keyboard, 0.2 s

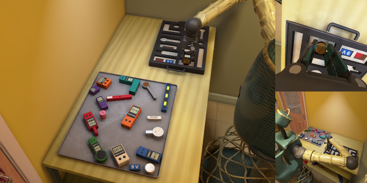R 298 1032 1228, 0 100 0, -97 0 24, 31. Base. Camera 1899, 0 73 68, 100 0 0

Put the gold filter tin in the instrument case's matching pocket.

> d1 f4 x4
